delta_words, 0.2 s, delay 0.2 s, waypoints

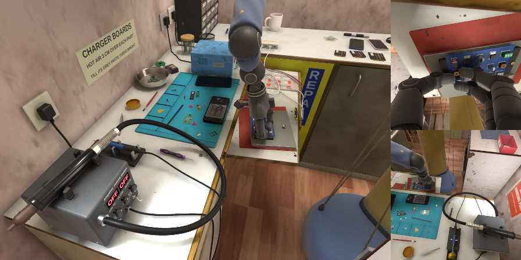R 243 591 648, 31 95 1, 32 -12 94, 1, tips 0 -13 159, 15 14 161, -15 7 158. Base. Camera 1382, -2 66 75, 100 4 0

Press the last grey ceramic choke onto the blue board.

R up 2 away 1 tipaway 0 open 4t500497500i500502500m500502500 B500500500
